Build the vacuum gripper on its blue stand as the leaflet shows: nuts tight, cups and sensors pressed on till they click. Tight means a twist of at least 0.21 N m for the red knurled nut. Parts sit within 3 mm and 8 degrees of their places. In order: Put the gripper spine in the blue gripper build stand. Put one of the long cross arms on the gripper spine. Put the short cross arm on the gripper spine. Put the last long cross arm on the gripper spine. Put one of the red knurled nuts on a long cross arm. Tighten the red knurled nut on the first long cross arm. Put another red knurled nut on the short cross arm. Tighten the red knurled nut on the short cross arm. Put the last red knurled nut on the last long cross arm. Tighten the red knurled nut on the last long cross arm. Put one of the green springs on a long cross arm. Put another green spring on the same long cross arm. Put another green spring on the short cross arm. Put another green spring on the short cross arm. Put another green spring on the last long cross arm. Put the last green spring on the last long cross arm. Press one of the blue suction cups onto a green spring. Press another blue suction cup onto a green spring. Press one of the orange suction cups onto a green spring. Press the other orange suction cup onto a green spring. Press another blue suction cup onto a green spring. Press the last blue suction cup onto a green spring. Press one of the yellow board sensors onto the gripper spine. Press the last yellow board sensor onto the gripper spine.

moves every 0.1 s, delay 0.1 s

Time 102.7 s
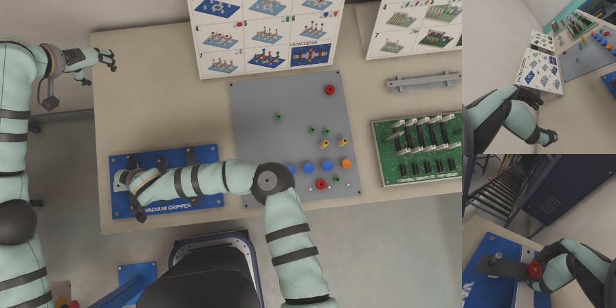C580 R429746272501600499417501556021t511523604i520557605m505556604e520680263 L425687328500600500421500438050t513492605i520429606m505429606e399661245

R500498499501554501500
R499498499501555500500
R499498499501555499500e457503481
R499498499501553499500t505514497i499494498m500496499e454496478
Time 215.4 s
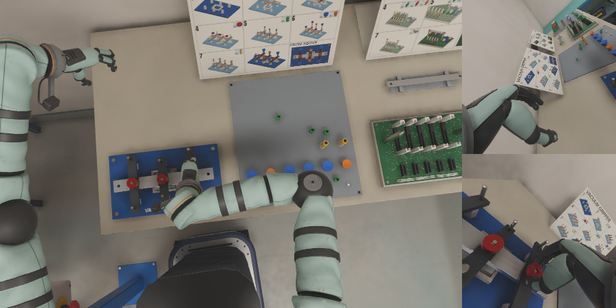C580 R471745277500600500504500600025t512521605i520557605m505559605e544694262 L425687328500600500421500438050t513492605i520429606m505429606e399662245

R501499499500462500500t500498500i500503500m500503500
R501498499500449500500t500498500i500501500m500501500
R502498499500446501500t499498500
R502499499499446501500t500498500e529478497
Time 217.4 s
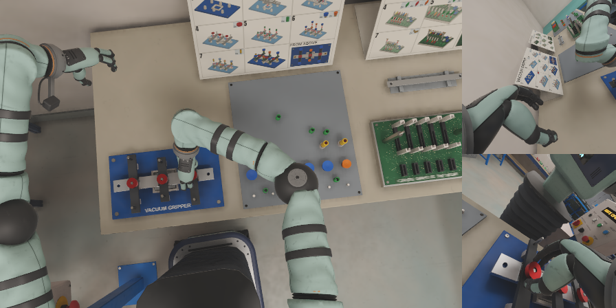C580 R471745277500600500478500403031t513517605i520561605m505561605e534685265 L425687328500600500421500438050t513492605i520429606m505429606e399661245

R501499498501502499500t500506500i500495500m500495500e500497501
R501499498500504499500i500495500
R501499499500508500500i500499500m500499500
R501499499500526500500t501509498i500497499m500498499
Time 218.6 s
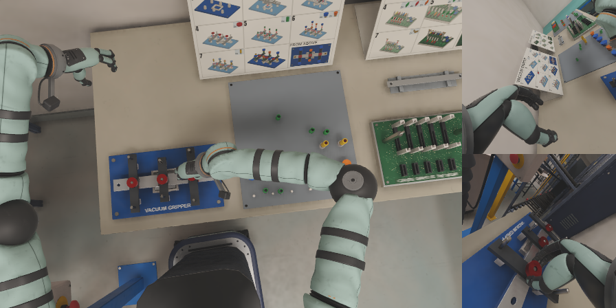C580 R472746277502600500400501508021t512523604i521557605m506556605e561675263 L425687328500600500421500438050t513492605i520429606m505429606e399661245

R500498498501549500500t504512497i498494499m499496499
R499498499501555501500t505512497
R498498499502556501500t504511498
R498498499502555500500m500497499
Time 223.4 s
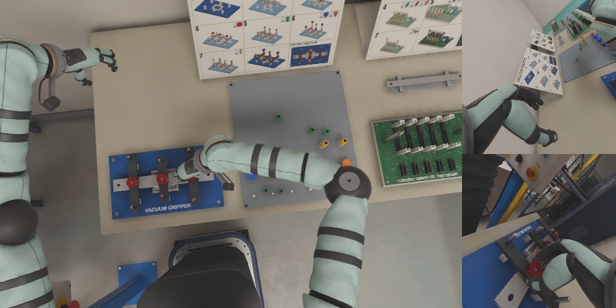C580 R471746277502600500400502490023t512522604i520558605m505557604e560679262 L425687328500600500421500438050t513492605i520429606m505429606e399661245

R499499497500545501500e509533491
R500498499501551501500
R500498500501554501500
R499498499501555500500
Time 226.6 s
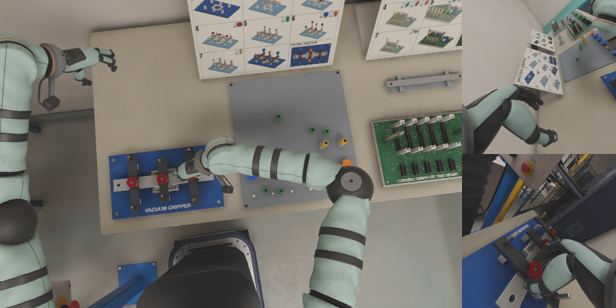C580 R472746277502600501403502477031t513517605i520561605m505561605e560680262 L425687328500600500421500438050t513492605i520429606m505429606e399662245

R499498498499445501500
R499498498499445500500
R499498498499445500500
R499498498499459500500
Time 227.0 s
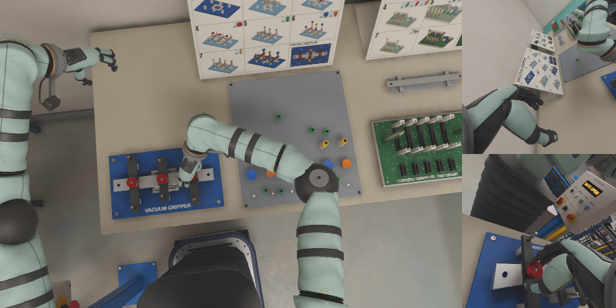C580 R471746277499600500462500408032t513517605i520561605m505561605e539686264 L425687328500600500421500438050t513492605i520429606m505429606e399662245

R499498498500482499500
hold
R502498498
hold
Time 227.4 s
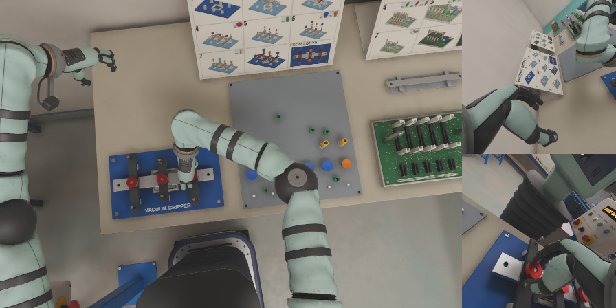C580 R471746277500600500477500403032t513517605i520561605m505561605e534686265 L425687328500600500421500438050t513492605i520429606m505429606e399662245

Rt500501500
Rt500506500i500495500m500496500
R500498499500501500500
R500498499500503500500i500495500m500496500
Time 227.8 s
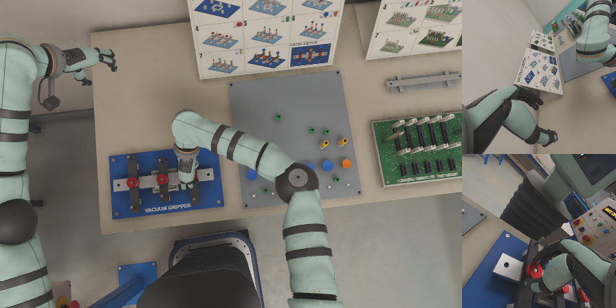C580 R471746277500600500477500403027t513520605i520559605m505559605e534686265 L425687328500600500421500438050t513492605i520429606m505429606e399662245

R501498499500504500500t500503499i499499500m500499500
R501498499500518500500t500509498i499496499m500498499e514499500
R500499499500539500500t501514496i499494498m500495498
R501499499500550500500t502515496i499493498m500495498
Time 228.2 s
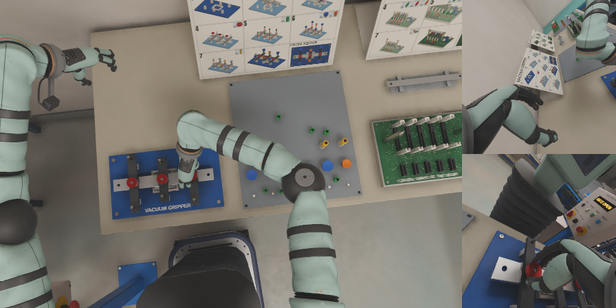C580 R471746277501600500447501415022t511523604i520558605m505557604e542685264 L425687328500600500421500438050t513492605i520429606m505429606e399661245

R502498498500554501500t503514496i499492498m500494499e545495495
R501498498501555501500m500495499
R501499499501555500500
R500499499500551501500t504514496
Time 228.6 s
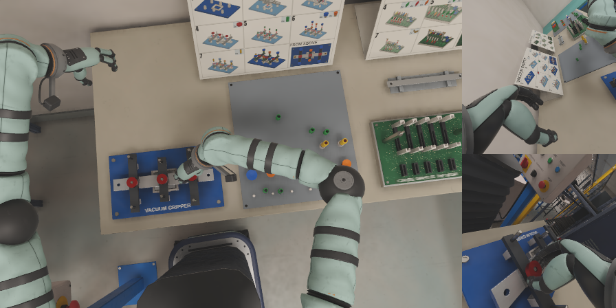C580 R471746277502600500402502482021t512524604i521558605m505556605e559679262 L426687328500600500421500438050t513492605i520429606m505429606e399661245

R500498498500545501500e510490498
R499499496500542501500e510521493
R499499498500547501500e505538491
R499498499501553501500
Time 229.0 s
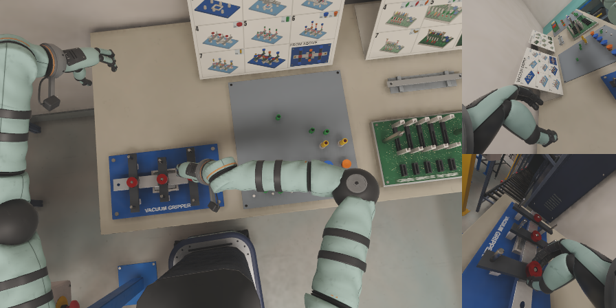C580 R472746277501600499409502541021t511523604i521557605m505556604e563680261 L426687328500600500421500438050t513492605i520429606m505429606e399661245

R498498499502555500500
R498498499501555500500t504513497
R498498499501554500500m500497499
R498498499501550499500e457512504
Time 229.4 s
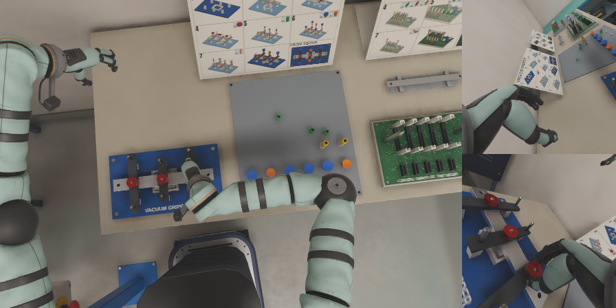C580 R472746277499600499480501598021t512522604i521557605m505556605e551695260 L426687328500600500421500438050t513492605i520429606m505429606e399661245

R498497499502531499500t505513497i498494499
Rt505512497
R499498500501502499500
Rt505511497i499495498m500498499
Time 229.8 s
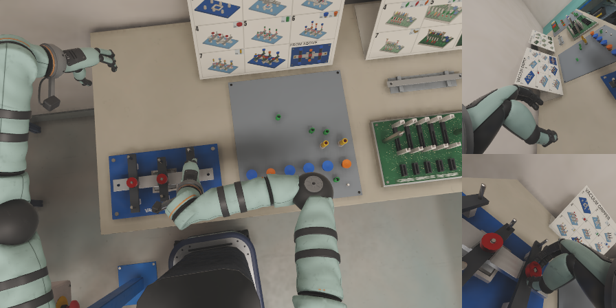C580 R471746277499600500507500600022t512522604i520557605m505556605e544696261 L426687328500600500421500438050t513492605i520429606m505429606e399661245

hold
R500499499500500500500t505510498i500495499
hold
hold
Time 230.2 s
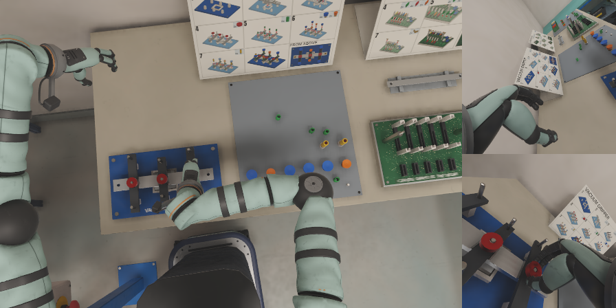C580 R472746277499600500508500600022t512522605i520557605m505556604e544696261 L425687328500600500421500438050t513492605i520429606m505429606e399661245

hold
R498498500500499499500t504508498i499496499m500499500
R498498500500498499500t501503500i500498500
R499498500500496500500t500499500i500501500m500501500
R499498500500492500500
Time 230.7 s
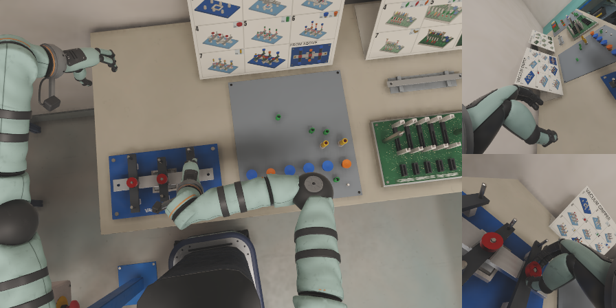C580 R472746277500600500505500600023t512521605i520557606m505556605e544696261 L426687328500600500421500438050t513492605i520429606m505429606e399661245

R499499499500474499500t501499500i500502500m500502500
R500499499500455500500t501499500i500503500m500503500
R501499498500447500500t500498500i500503500m500503500e539484497
R502498499500446501500m500501500
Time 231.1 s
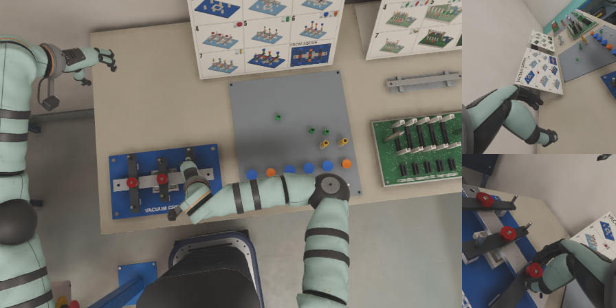C580 R471746277501600499458501591028t513519605i520560605m505559605e553694260 L425687328500600500421500438050t513492605i520429606m505429606e399662245

R501498499499446501500
R500499499499447500500m500501500
R500498500499450501500e499468507
R500497501499454501500
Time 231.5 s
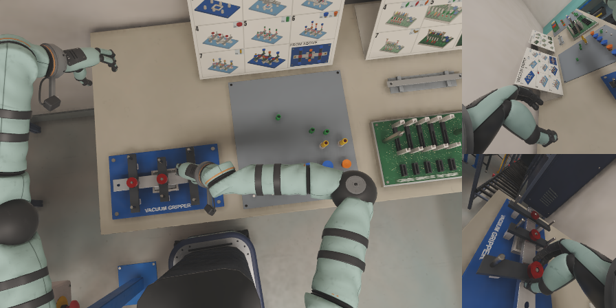C580 R471746276502600500405502531031t512518605i520561605m505560605e563684260 L426687328500600500421500438050t513492605i520429606m505429606e399662245

R500497501500454501500e488506503
R500498499499449501500
R500498498499446501500
R499498498499445501500
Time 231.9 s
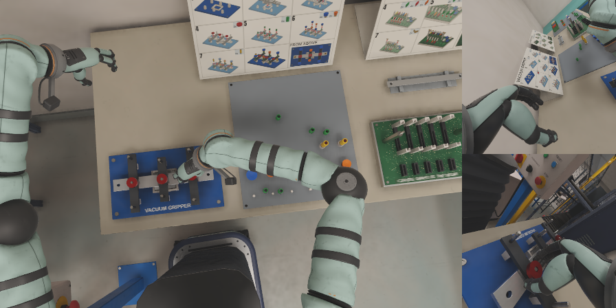C580 R472746277501600501409501459031t512518605i520561605m505561605e558683262 L425687328500600500421500438050t513492605i520429606m505429606e399662245

R499498498499445500500
R499498498499445499500
R499498498500458499500
R499497498500481499500
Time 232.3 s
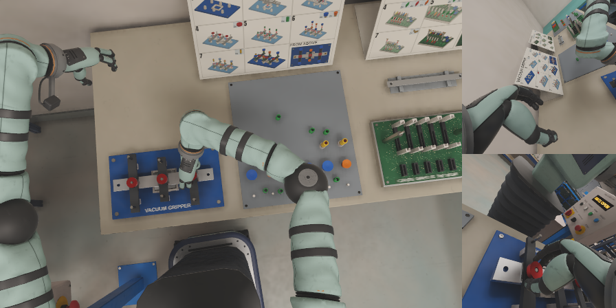C580 R471746277499600500468499405031t512518605i520561605m505561605e539687264 L425687328500600500421500438050t513492605i520429606m505429606e399662245

R501498498500495499500
hold
hold
hold
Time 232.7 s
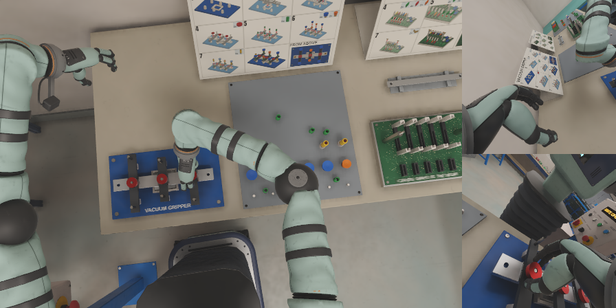C580 R471746277500600500477500403031t512518605i520561605m505561605e534686264 L425687328500600500421500438050t513492605i520429606m505429606e399662245

R500499499501501500500t500504500i500497500m500498501
R499499499501502500500t500506500i500494500m500496501
R500498499500503500500m500496500
R501498499500507500500t500503499i500499499m500500499
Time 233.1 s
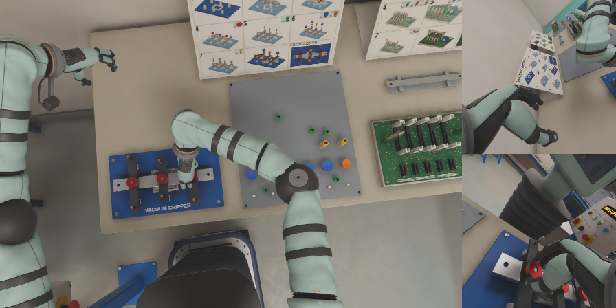C580 R471746277500600500474500403025t512521605i521558606m505558606e535686264 L425687328500600500421500438050t513492605i520429606m505429606e399662245

R501498498500526500500t501508498i499497499m500498499e522499500
R501499498500545500500t502513496i499495498m500496498
R501499499500553500500t503515496i499493498m500495498
R501498499501554501500t503515496i499492498m500495498
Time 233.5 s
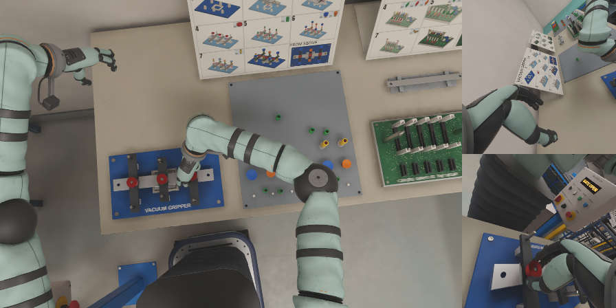C580 R471746277501600500425501433022t512522604i521558605m505557604e549686263 L425687328500600500421500438050t513492605i520429606m505429606e399661245

R501498499501555501500m500495499e535485496
R500498499500554501500
R500498498500549501500t502514496e515480499
R499498497500545501500e512506495
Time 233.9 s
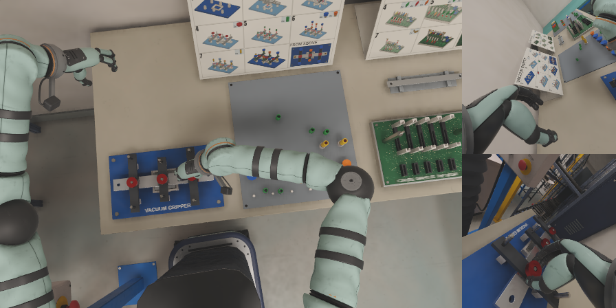C580 R471746277502600500400502499022t513523604i521558605m505556605e560679262 L426687328500600500421500438050t513492605i520429606m505429606e399662245

R499499497500546501500e508533491
R499498498501551501500
R499498499502554501500
R498498500502555501500
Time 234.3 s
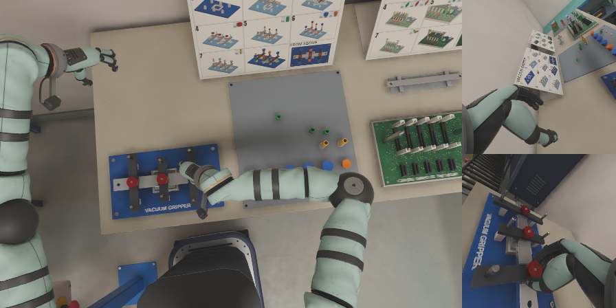C580 R472746277501600499425501567022t511522604i521557605m505556605e563687260 L426687328500600500421500438050t513492605i520429606m505429606e399662245

R498498500501555500500
R498498499501555500500
R498497499502542499500t505515496
R498497500502519499500
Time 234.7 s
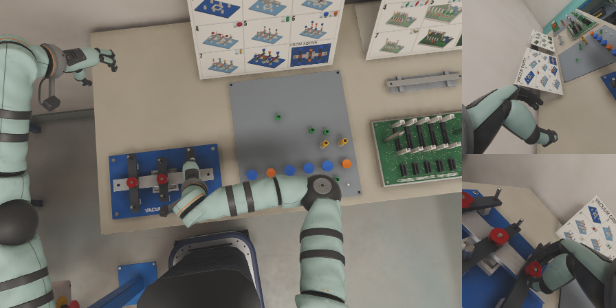C580 R472746277499600499503501600022t511522604i521557605m505556605e546698260 L425687328500600500421500438050t513492605i520429606m505429606e399662245

R498497500501505499500
hold
hold
R500499499500500500500
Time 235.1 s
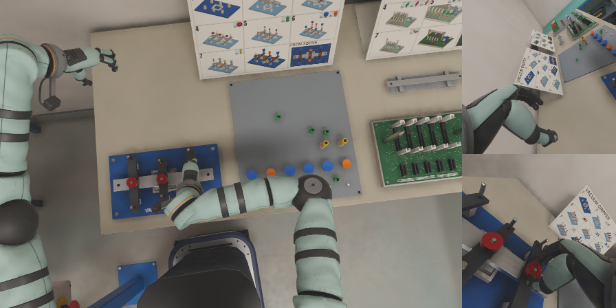C580 R471746277500600500507500600022t511522604i520557605m505556605e544698260 L426687328500600500421500438050t513492605i520429606m505429606e399662245

hold
hold
Rt506514496
Rt504509498i499496499m500497499
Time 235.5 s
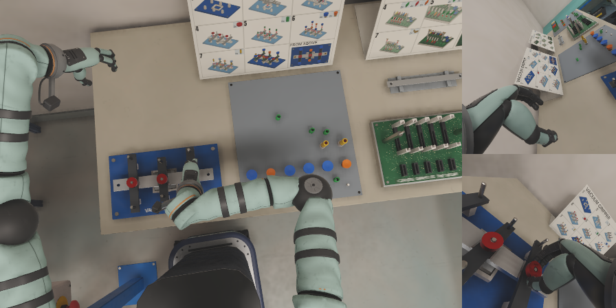C580 R472746277500600500507500600022t512522604i521557605m505556605e544698260 L426687328500600500421500438050t513492605i520429606m505429606e399662245

R498498500501499500500t500502500i500499500m500499500
R498497500501498500500t499499500i500501500m500501500
R498498500500496499500t500499500i500502500m500502500
R499498500500487499500t500499500i500502500m500503500
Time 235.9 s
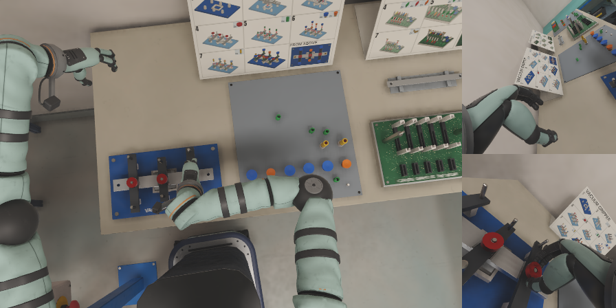C580 R471746277500600500505500600025t511520605i521558605m505557605e545698260 L425687328500600500421500438050t513492605i520429606m505429606e399662245

R500498499500468500500t501498500i500503500m500503500
R501499499500453500500i500501500
R502499499500446500500e538480498
R501499499499445501500t501499500
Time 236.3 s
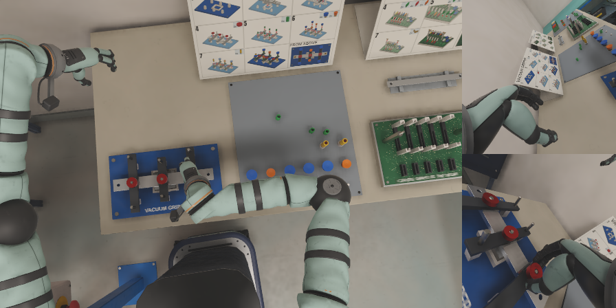C580 R471746277501600500453501588030t511518605i521560605m505560605e554696259 L425687328500600500421500438050t513492605i520429606m505429606e399662245

R501498499499445501500i500501500m500501500
R501498499499446501500
R500498500499450501500
R499497501499452501500
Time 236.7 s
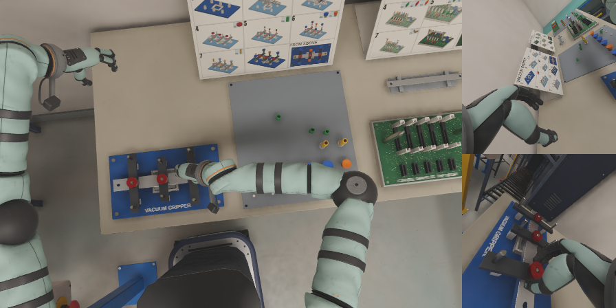C580 R471746277501600501401501515031t512517605i520561605m505561605e563682261 L425687328500600500421500438050t513492605i520429606m505429606e399662245

R500498501499450500500
R499498499499447500500
R499497498499446501500
R499497498499445501500
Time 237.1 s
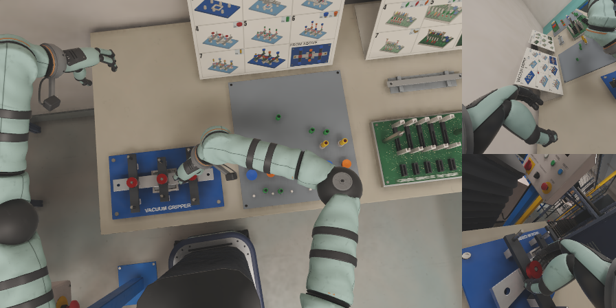C580 R471746277501600501414501449031t512517605i521561605m505561605e556685262 L426687328500600500421500438050t513492605i520429606m505429606e399662245

R499498498499445500500
R499498498499449499500
R499498498500468499500
R500498498
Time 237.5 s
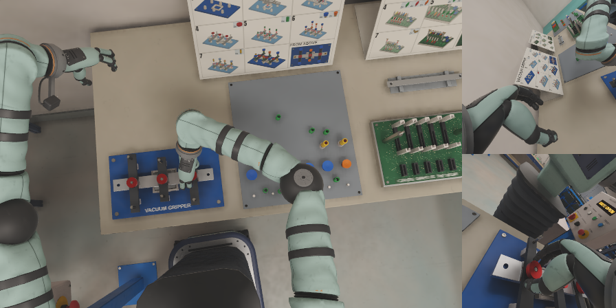C580 R471746277499600500473500404031t512517605i521561605m505561605e537687264 L425687328500600500421500438050t513492605i520429606m505429606e399662245

hold
hold
hold
hold
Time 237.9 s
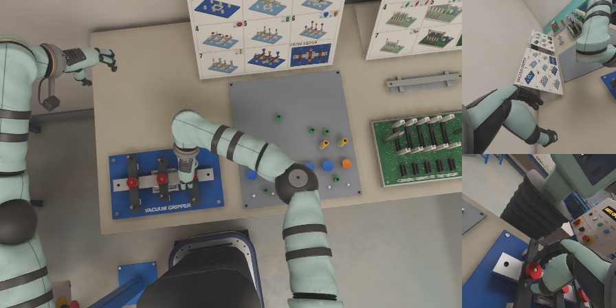C580 R471746277500600500477500403031t512517605i521561605m505561605e534686264 L425687328500600500421500438050t513492605i520429606m505429606e399662245

R500499498t501506500i499496500m500496500
R501499498500502500500
R501499498500504500500i500496500m500496500
R501499498500508500500t500503499i500499500m500501500
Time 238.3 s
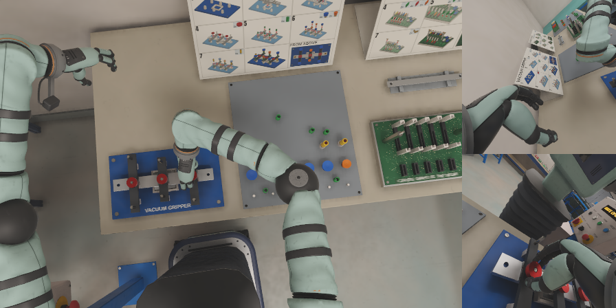C580 R471746277500600500474500403025t512520605i520558605m505558605e535687264 L425687328500600500421500438050t513492605i520429606m505429606e399662245

R501499499500525500500t501508498i500498499m500499499
R501499499500544500500t502513497i499496499m500496499e538501498
R502498499500553500500t502515496i499494498m500494498
R502498498500555501500i499493499
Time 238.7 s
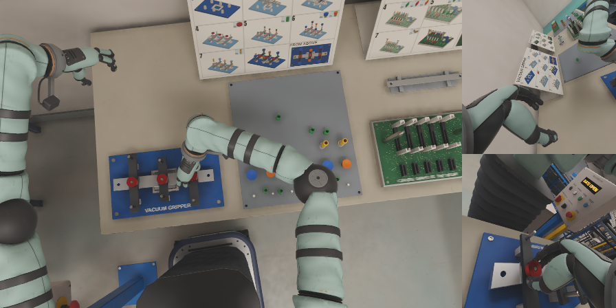C580 R471746277502600500425501434021t511524604i520558605m505556604e550686263 L425687328500600500421500438050t513492605i520429606m505429606e399662245

R501498498501554501500t503513496i499491498m500495498
R500498499500554500500t504513496
R500498498500550501500
R499498497500546501500t504513497e511502496
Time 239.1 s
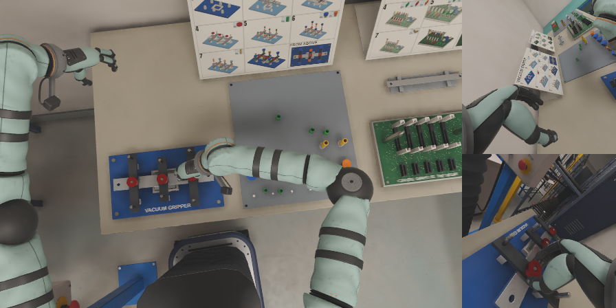C580 R472746277502600500400502508020t511524604i521558605m505556604e562679262 L426687328500600500421500438050t513492605i520429606m505429606e399662245

R499498497500547501500
R499498498501552501500t506514496
R498498498502555501500
R498498499502555500500
